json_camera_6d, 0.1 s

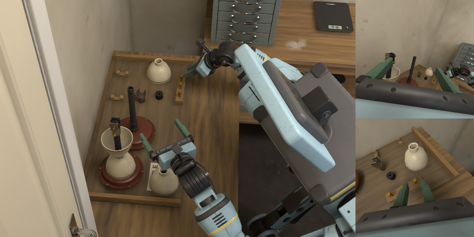R 43 -187 2049, -66 25 71, 39 -69 61, 32. L -52 37 1553, -48 -69 54, 88 -36 32, 110. Base. Camera 1523, 1 -65 -76
{"right": {"position": [0.043, -0.187, 2.049], "rotation": [-0.647, -0.673, -0.358, 0.387, -0.694, 0.607], "gripper": 0.032}, "left": {"position": [-0.052, 0.037, 1.553], "rotation": [0.029, -0.633, -0.774, 0.876, -0.356, 0.324], "gripper": 0.110}, "base": [0.000, 0.000, 0.000]}

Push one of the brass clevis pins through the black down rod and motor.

{"right": {"position": [0.032, -0.182, 2.061], "rotation": [-0.644, -0.673, -0.364, 0.386, -0.697, 0.604], "gripper": 0.032}, "left": {"position": [-0.053, 0.037, 1.553], "rotation": [0.029, -0.633, -0.774, 0.876, -0.356, 0.324], "gripper": 0.110}, "base": [0.000, 0.000, 0.000]}
